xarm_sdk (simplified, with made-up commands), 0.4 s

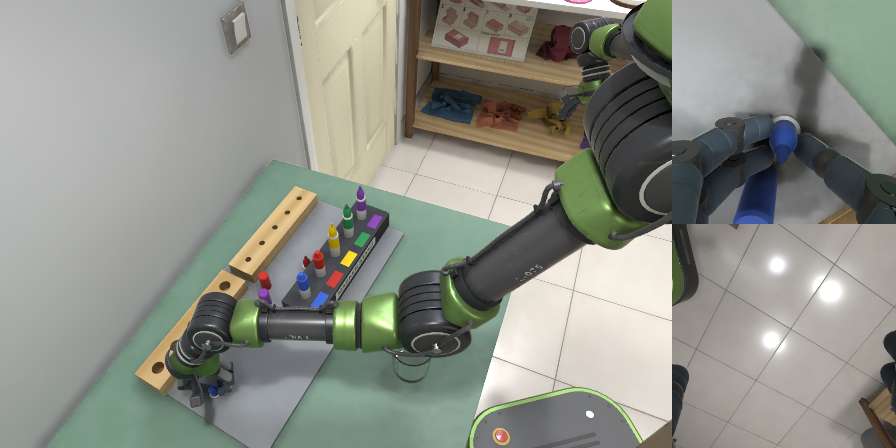R 660 -186 82, 0 0 -100, 100 0 0, 126, tips 0 -75 146, 12 74 147, -12 74 147. L 227 798 26, -1 -3 -100, 3 100 -3, 12, tips 0 14 146, 12 -15 147, -12 -14 147. Base. Camera -204 572 935, 64 -8 -76, -20 -98 -8
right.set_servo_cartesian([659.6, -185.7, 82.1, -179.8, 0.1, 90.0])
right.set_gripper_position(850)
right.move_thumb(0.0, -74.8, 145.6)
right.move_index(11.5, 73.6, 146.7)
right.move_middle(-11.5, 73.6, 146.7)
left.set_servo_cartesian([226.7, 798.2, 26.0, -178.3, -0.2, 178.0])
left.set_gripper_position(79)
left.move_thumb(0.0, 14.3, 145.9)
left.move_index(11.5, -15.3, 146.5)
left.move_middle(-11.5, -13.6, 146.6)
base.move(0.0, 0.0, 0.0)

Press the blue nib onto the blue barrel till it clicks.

right.set_servo_cartesian([659.7, -185.6, 82.1, -179.8, 0.0, 90.0])
left.set_servo_cartesian([225.2, 796.4, 34.8, -178.3, -0.2, 178.0])
left.set_gripper_position(61)
left.move_thumb(0.0, 13.8, 145.8)
left.move_index(11.5, -16.4, 146.4)
left.move_middle(-11.5, -5.7, 146.6)
base.move(0.0, -0.1, 0.0)
